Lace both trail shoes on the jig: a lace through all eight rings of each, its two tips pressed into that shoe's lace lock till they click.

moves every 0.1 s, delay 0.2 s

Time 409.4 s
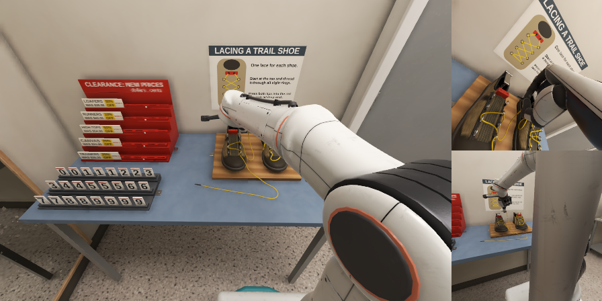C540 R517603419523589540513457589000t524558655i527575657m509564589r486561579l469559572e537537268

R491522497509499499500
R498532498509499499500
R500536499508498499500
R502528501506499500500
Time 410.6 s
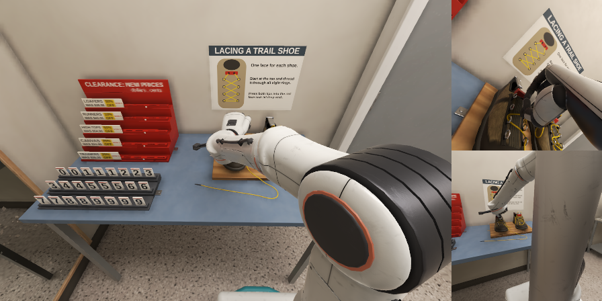C540 R511617423523578558509439579000t524558655i527575657m509564589r486561579l469559572e534539274

hold
hold
R501501500
R501502501
R500501501
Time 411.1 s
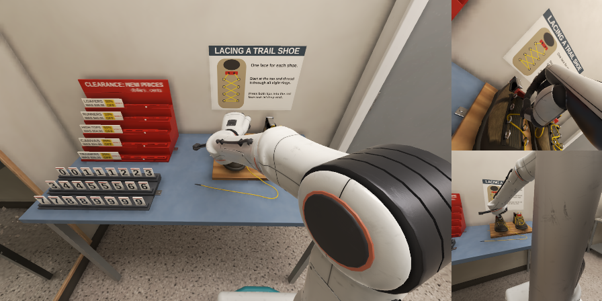C540 R511617423523578558509439579000t524558655i527575657m509564589r486561579l469559572e534539275

R499500500
R497500500
R495500500
hold
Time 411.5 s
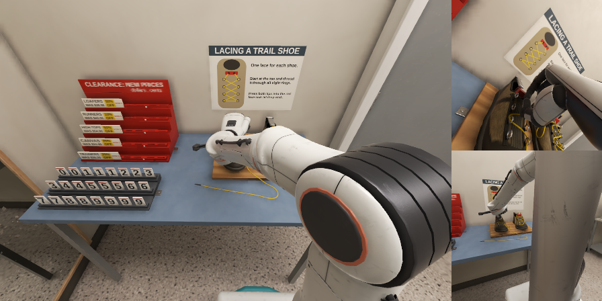C540 R510618424523578558509439579000t524558655i527575657m509564589r486561579l469559572e533539276

hold
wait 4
R501499500
hold
hold
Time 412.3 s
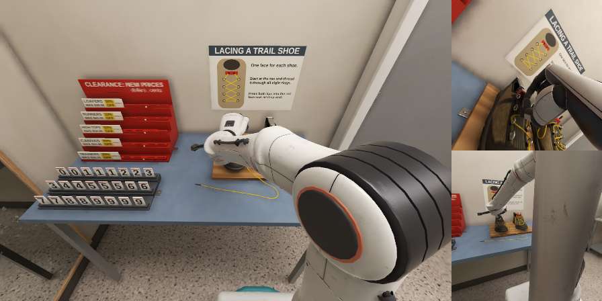C540 R509618424523578558509439579000t524558655i527575657m509564589r486561579l469559572e533539276

R501499499
hold
R499499499
R495500500
R494500500
R497500500
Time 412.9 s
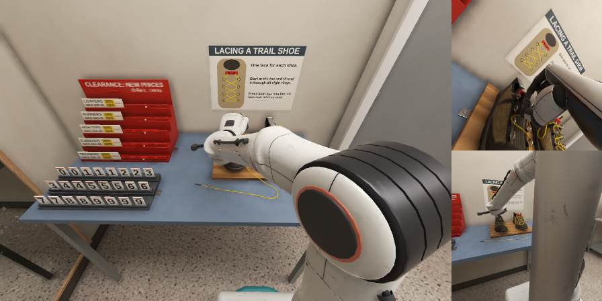C540 R508618424523578558509439579000t524558655i527575657m509564589r486561579l469559572e533539277

R499500499500499500500
hold
R501499499
hold
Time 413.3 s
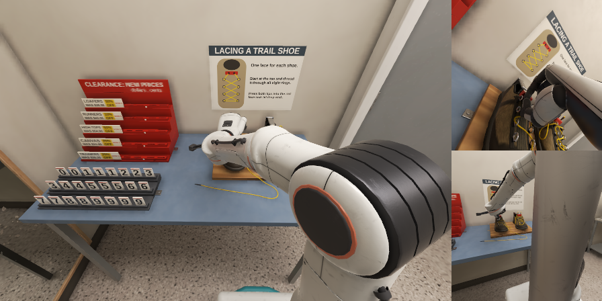C540 R507618424523578558508439579000t524558655i527575657m509564589r486561579l469559572e532539277

hold
R497499500
R494500501
R495500500
hold
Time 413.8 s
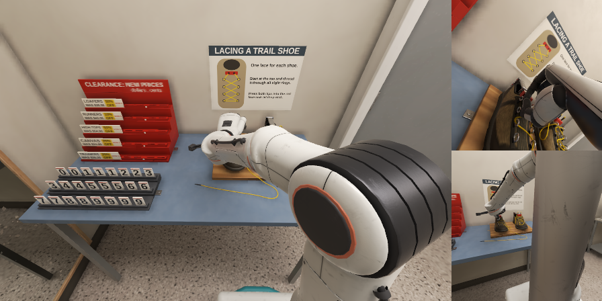C540 R506618425523578558508439579000t524558655i527575657m509564589r486561579l469559572e532539277

hold
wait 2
Rt503518489i503483489m500500501r499500501l500500501
Rt502507494i502493494m500500503r500499502l501499502
Rt500495499i499505498m500500510r500497508l501497507
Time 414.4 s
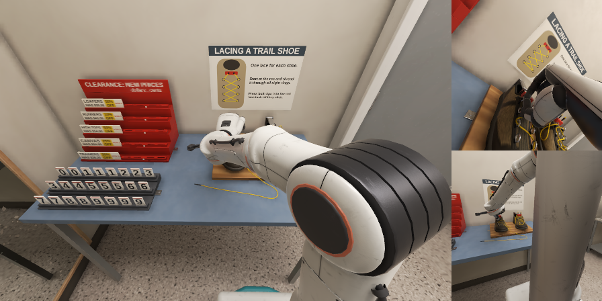C540 R505618424522578558508439579000t524558655i527575657m509564589r486561579l469559572e532539278

Rt500490500i499510500m500498515r500497512l501497511
Rt501489501i498510501m500498511r500498510
Rt501489502i498508502r500499506
Rt502491502i498507503m500500502l501500502
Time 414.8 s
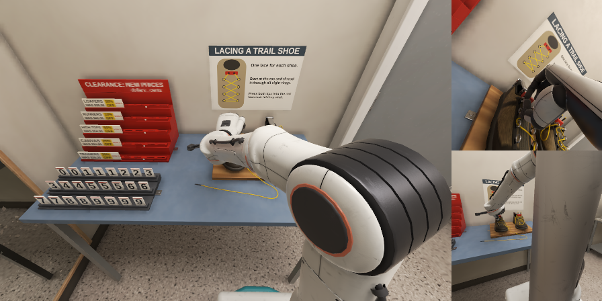C540 R505618424522578558508439579000t523553653i527580654m509562604r486558591l469556583e532539277

Ri498504502
R502500498t502495503
R504496494
R506493492i499501501
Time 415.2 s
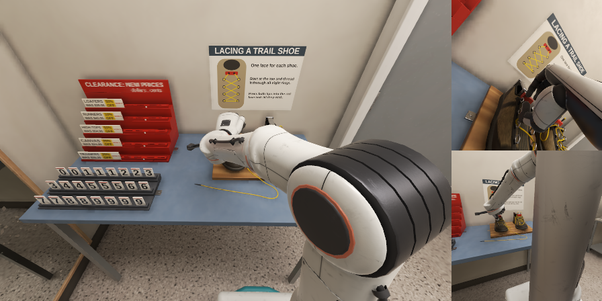C540 R505618424522578558508439579006t524547654i525587657m509562606r486557593l470556584e532539277

R507491492t500500501i500498500
R506492494t499503499i500497499
R504496497t499504499
hold
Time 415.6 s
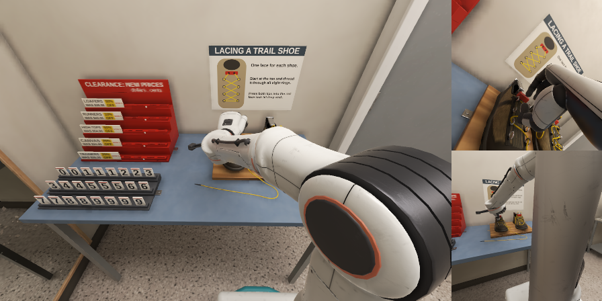C540 R507615421522578558508439579008t525545656i525586657m509562606r486557593l470556584e534538273

Rt500502499
Ri500499500
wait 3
R490502500499500498500
R481506502498501496500
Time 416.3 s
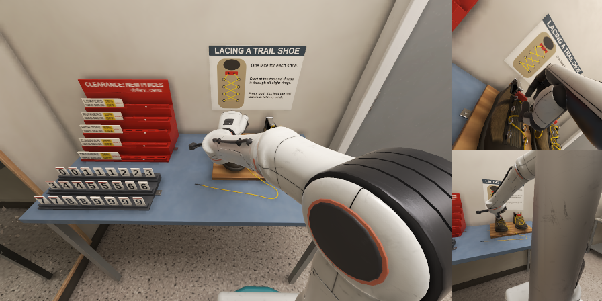C540 R508615421523578558508439579003t524548654i525585657m509562606r486557593l470556584e534538273

R480508503498501495500
R485508504498500496500
R494508506
R501508507
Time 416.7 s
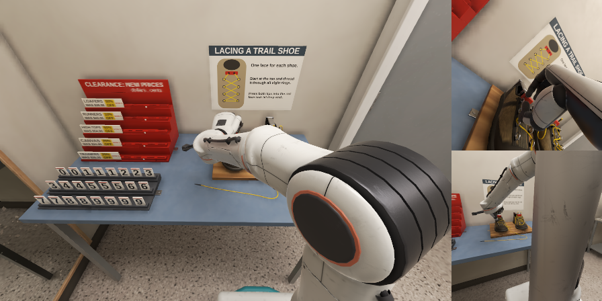C540 R501617422528578556506441581003t524548654i525585657m509562606r486557593l470556584e530540278

R503505504
hold
hold
hold
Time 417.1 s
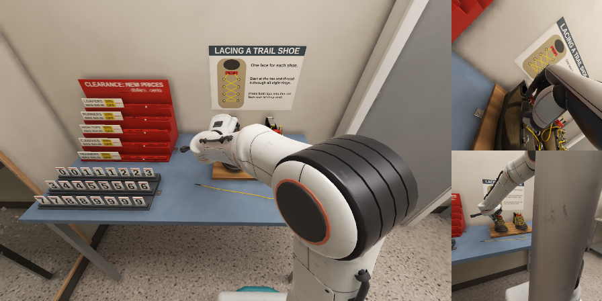C540 R500620425528579555505442581003t524548654i525585657m509562606r486557593l470556584e529540281

hold
R501498500t500504500i501494499
R501497501
Rt500504500i501495500
R501499500t500503500i500496500
Rt500503500i500495500
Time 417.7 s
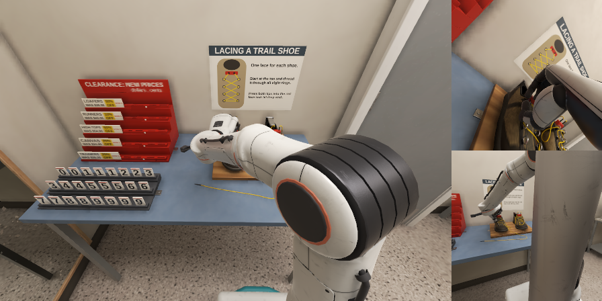C540 R500620425528579555505441581000t524552654i526580656m509562606r486557593l470556584e529540281

Rt500503500i500495500
Rt500504500
Rt500504500
Rt500501500
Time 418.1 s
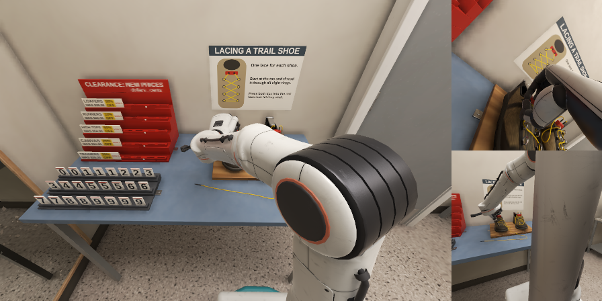C540 R500620425528579555505441581000t524555655i526575657m509562606r486557593l470556584e529541281

Rt500502498i501496498m500500499r500500499l500500499
Rt501504497i502493496m500499495r500500496l500500496
Rt501502498i501496497l501500496
R500499499500500501500t500504498i500496498m500500495r500500496l501501496
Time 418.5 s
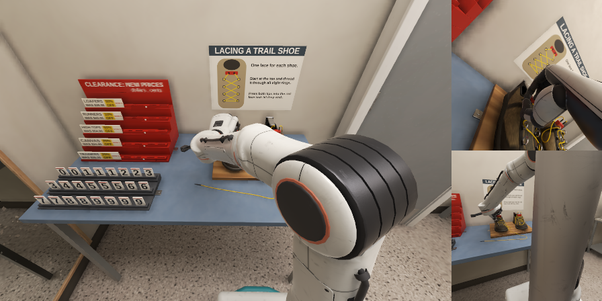C540 R500620425528579555505441581000t524557654i527575657m509561605r486557593l470556584e529541281

R494499500501500503500m500500495r500500496l501501496
R488499501501500505500t501504498r500501496
R486499502501500506500i501495497m500500496r500501496l500501497
R489498502502500506500t501505498m500500496r500501496l500501497
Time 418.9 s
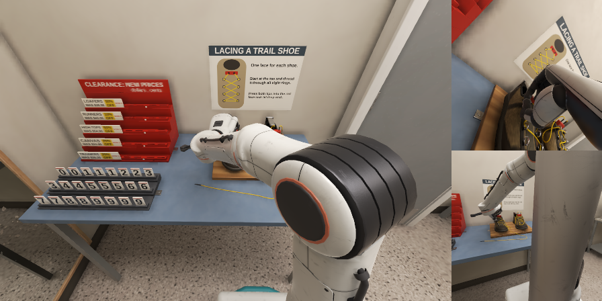C540 R498620425526579556507441581000t524557654i527574657m509561598r486557587l470557578e528541282

R494499501t501506497i501494497m500500496r500501496l500501497
Rm500500496r499501497l500501497
R500499499500500501500i501495497m500501497r499501497
Rt501503498i501497498m500502499r499502499l500501500
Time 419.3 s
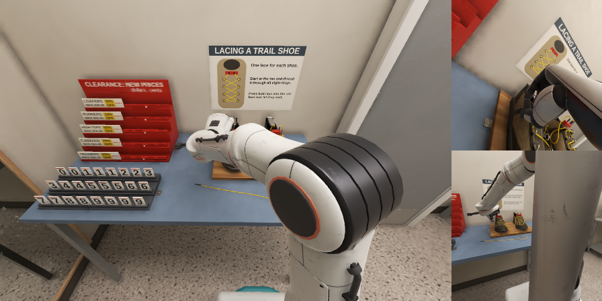C540 R494620426521580557510440580000t524557654i527574657m510561593r486558582l470558574e527541283

Rt501503499m500501502r500502501l501500502
R501499498499499500500m500500503r500501503l501499503
R499498494493493500500
R497497488488488500500
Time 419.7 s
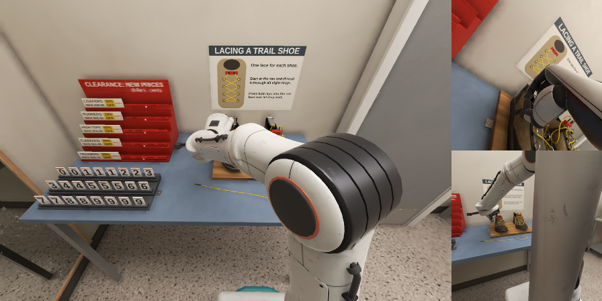C540 R493620426520580557511441580000t525556654i527574657m510563592r486560582l469559574e527541282

R496495486486486500500
R495495488488487501500m499500502r500499501
R496495491491490501500l501499501
R497496492492492501500m500500503r500499502l501499502
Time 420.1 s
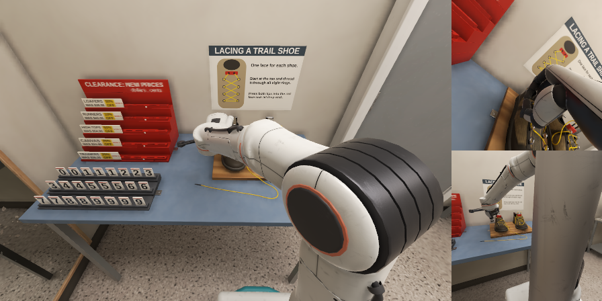C540 R491620421512589545496455589000t525557654i527574657m510562594r486560584l469558576e532539276

R497496492492492501500
R497497492492492501500
R498498493493492500500r500500501
R497498493492492500500
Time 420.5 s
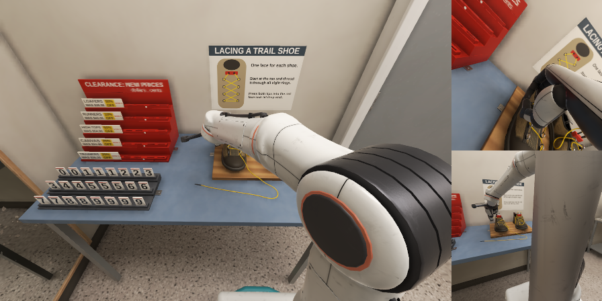C540 R489619417507594535484467593000t525557654i527574657m509562597r486558586l470557578e534539274

R497498492492492501500
R496499491491491501500
R494500489490489501500
R493501489490488501500
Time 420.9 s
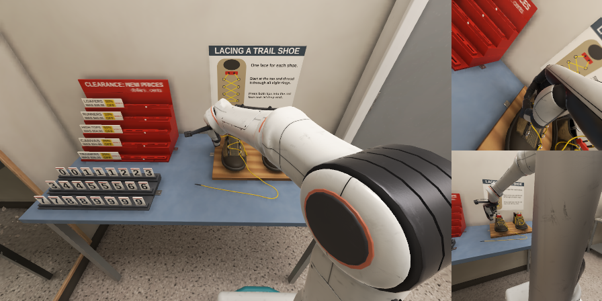C540 R488619414504597525472477593000t525557654i527574657m509562597r486558586l470557578e535539275

R493502488490488500500
R489507484490486500500
R485514480491485501500
R482523478494485500500
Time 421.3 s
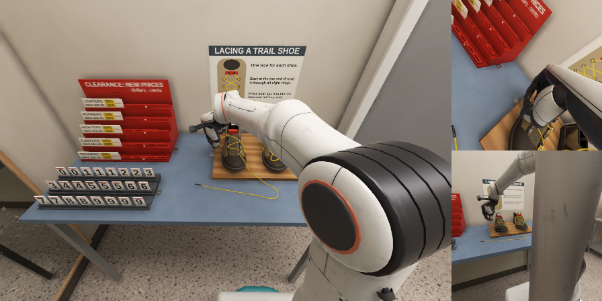C540 R484620408501599511456491589000t525557654i527574657m509562597r486558586l470557578e534539278

R480529477497486500500
R478533474498487500500
R478530474498489501500
R477525474498493501500
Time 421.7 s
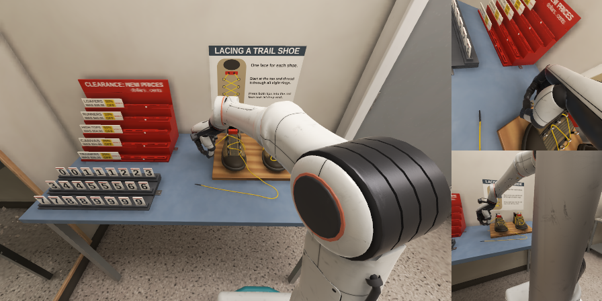C540 R475631398501600504437497577000t525557654i527574657m509562597r486558586l470557578e533540280

R477521474498497501500
R481517479498499501500
R488514486498499501500
R497515495
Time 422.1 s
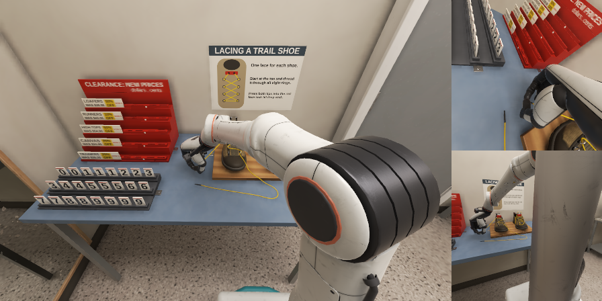C540 R465642387500600502430499571000t525557654i527574657m509562597r486558586l470557578e531540279

R505516503
R506510504
hold
hold
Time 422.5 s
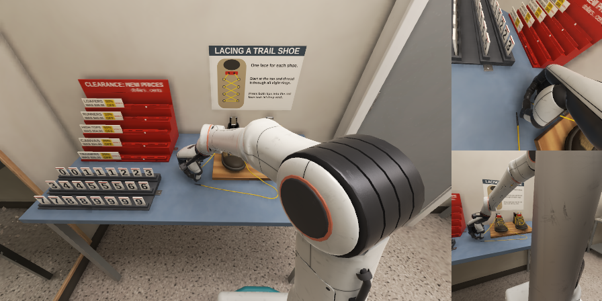C540 R464649386500600500429500571000t525557654i527574657m509562597r486558586l470557578e530541282

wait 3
Rt501503499i500498499m500500501
Rt500501500i500499500
Rt500499500i500501500m500500499
Rm500500499
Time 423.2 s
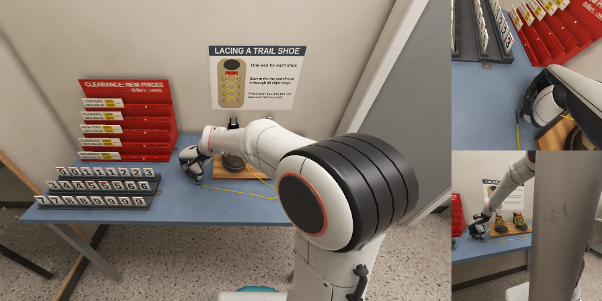C540 R464649387500600500429500571000t525557654i527574657m509562597r486558586l470557578e530541282

R501500500t500498500i500502500
Rt500497500i500503500
Rt500495500i499506500m500500501
Rt500493500i498512500m500500503r500500503l500499502
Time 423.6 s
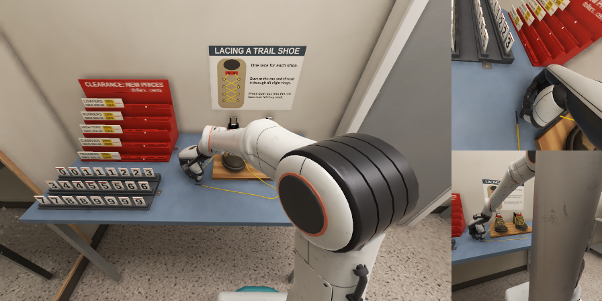C540 R464649387500600500429500571000t524555654i527575656m509562596r486558586l470557578e530541282

Rt500496500i498512500m500498505r500498504l500498504
Rt500498500i498509500m500499505r500498504
R501498499i499505501m499500503r500500503l500500503
R501492498500502500500i499502501m499501503r500500503
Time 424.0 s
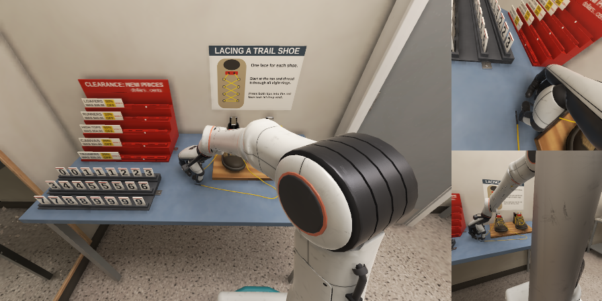C540 R464649387500600500429500571004t524549654i525587656m509561601r486557590l470555581e530541282

R502485497500504500500i500498501m500501503l501500502
R504486495500509499500i500495500
R507492493500515499500i501495500
R508496491500518500500
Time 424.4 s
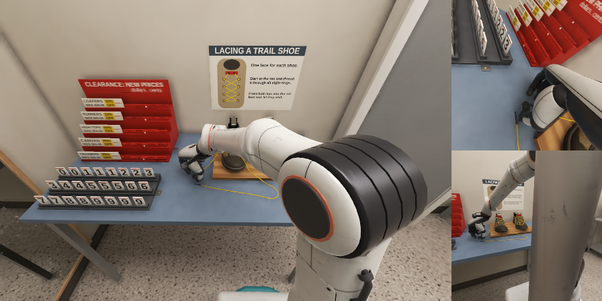C540 R464646386500600500433500574005t524548654i525589657m509561604r486557593l470555584e531540279

R507497491500518500500
R507497490500518499500
R507497491500518498500
R508497491500518499500
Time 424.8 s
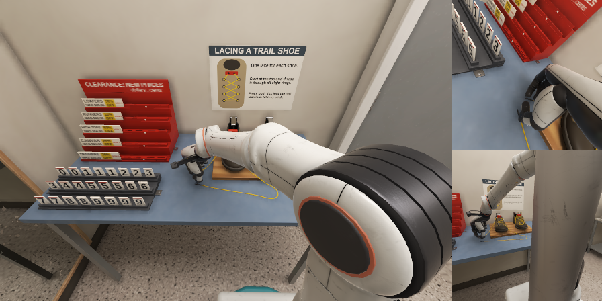C540 R467644383499600500455500589004t524548654i526585657m509562605r486557593l470555584e533538272

R508498491500518499500
R508498490500518498500
R509498488500523498500
R511498486500529499500
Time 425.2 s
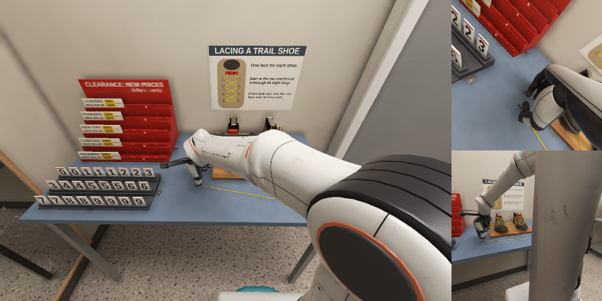C540 R470643379499600500481500598003t524548654i526585657m509562605r486557593l470555584e534538268

R511501487500528499500
R510508490500521498500
R507511494499513498500
R504507498
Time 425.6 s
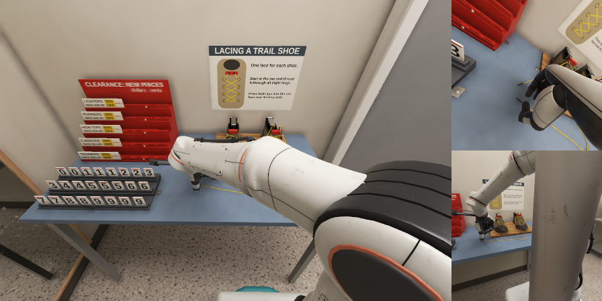C540 R474643374498600501520499598003t524548654i526585657m509562605r486557593l470555584e534538267

hold
hold
hold
hold
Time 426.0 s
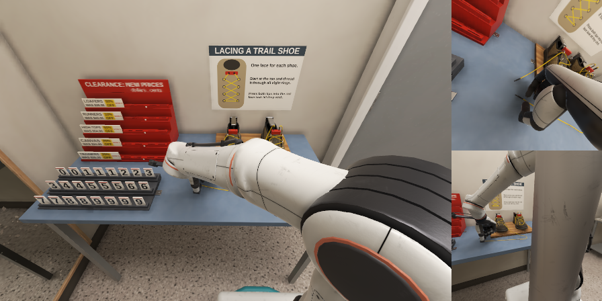C540 R476646373500600500528500596003t524548654i526585657m509562605r486557593l470555584e532538268

hold
hold
hold
hold
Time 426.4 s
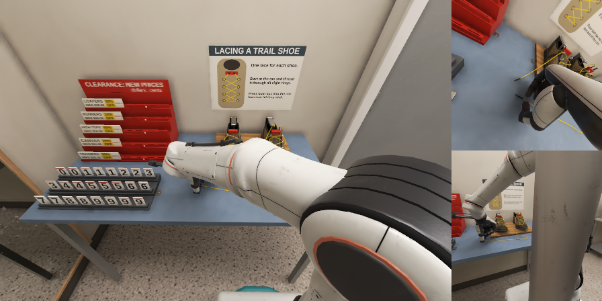C540 R476646373500600500527500596003t524548654i526585657m509562605r486557593l470555584e532538269

hold
hold
hold
hold
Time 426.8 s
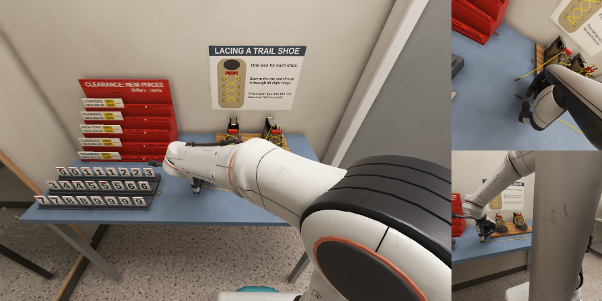C540 R476646373500600500527500596003t524548654i526585657m509562605r486557593l470555584e532538269

hold
hold
hold
hold
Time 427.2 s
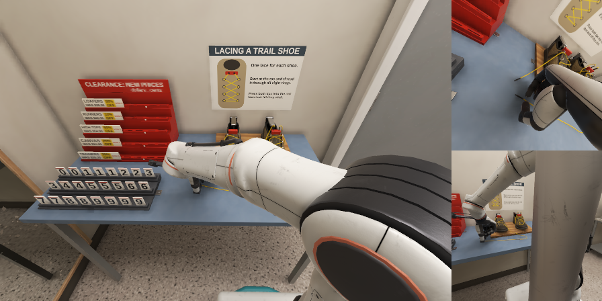C540 R476646373500600500527500596003t524548654i526585657m509562605r486557593l470555584e532538269

hold
hold
hold
hold
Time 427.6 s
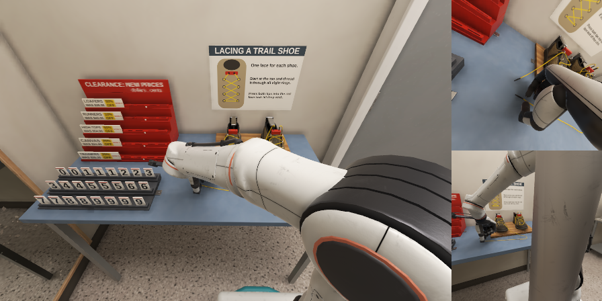C540 R476646373500600500527500596003t524548654i526585657m509562605r486557593l470555584e532538269

hold
hold
R499502503500497500500
R498505507500493500500
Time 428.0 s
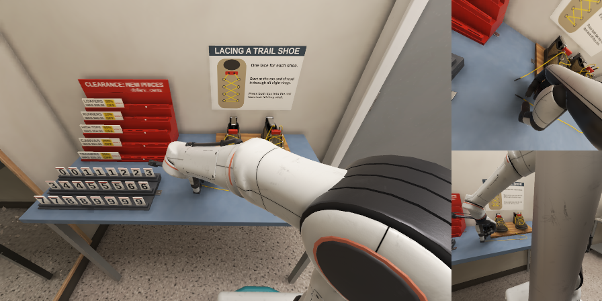C540 R476646373500600500527500596003t524548654i526585657m509562605r486557593l470555584e532538269

R499506505
R501505502
R501505500
R501505499
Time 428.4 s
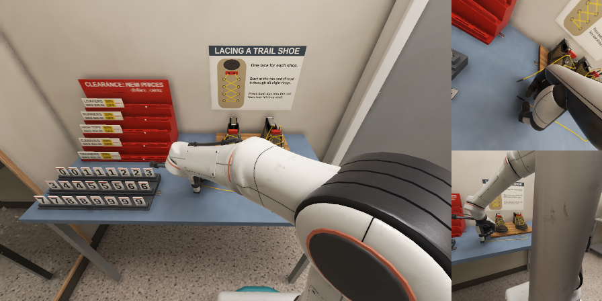C540 R475648375500600499521500598003t524548654i526585657m509562605r486557593l470555584e531538270

R501503499
hold
Ri499500501
hold
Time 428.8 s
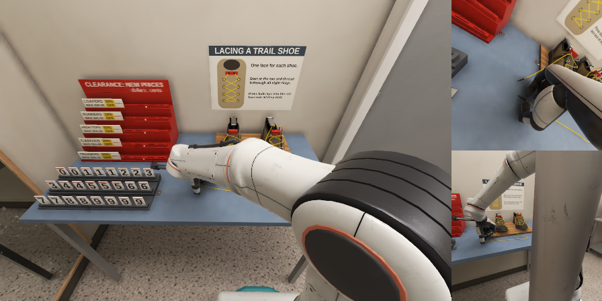C540 R475649375500600500521500598003t524548654i526585656m509562605r486557593l470555584e531538271

hold
hold
Rt500502500i500498501
Rt500505500i500496501
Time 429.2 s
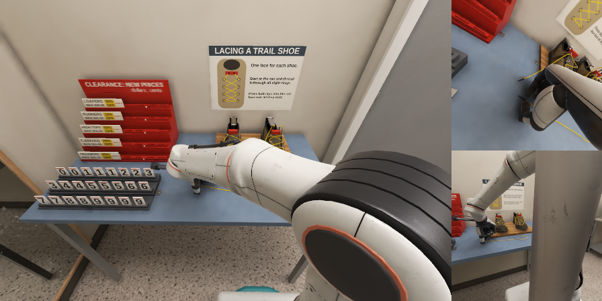C540 R475649375500600500521500598003t524549654i525584656m509562605r486557593l470555584e531538271

hold
Rt500504500i501496501
Rt500503500i501496501
Rt500503500i500496501
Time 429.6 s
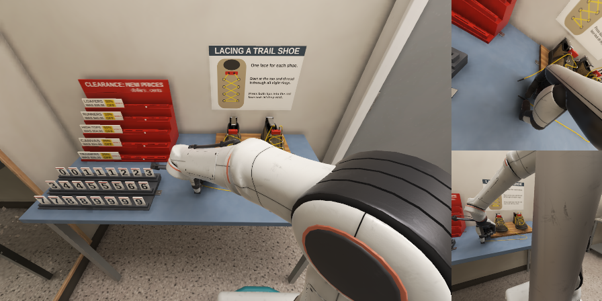C540 R475649375500600500521500598000t525553654i526581656m509562605r486557593l470555584e531538271

Rt500503500i500496501
Rt500504500i500497501
R501501499t500501499i500499500
R501499499t501507496i501494497m500500498r500501498l500501498
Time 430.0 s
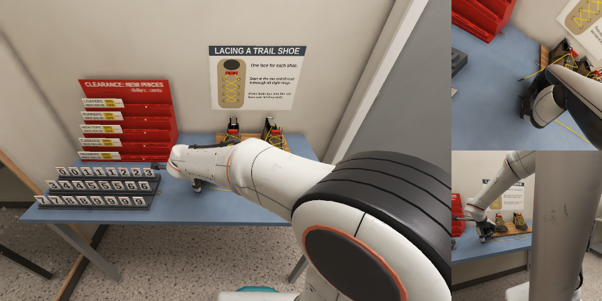C540 R475649375500600500521500598000t525556655i527575656m509562605r486557593l470555584e531538271

R501495499t502515492i503486492m500499495r500500496l501500496
R498488500t503520489i504482489r500500496l501501496
R495484501m500500495r500500496l501501496
R497489500m500500495r500500496l501501496
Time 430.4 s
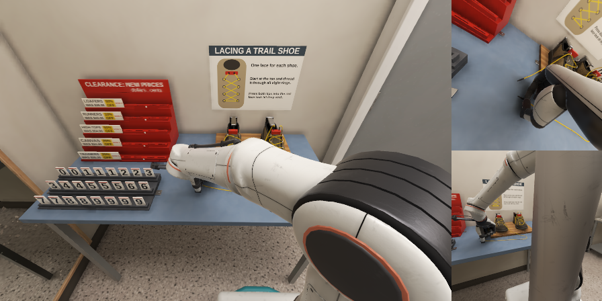C540 R475648375500600500522500598000t524557654i526575656m509561602r486557590l470555581e532538270

Rr500501496
Rm500500496r499501496l500501497
R501500500i504481488m500500496r499501496l500501497
hold
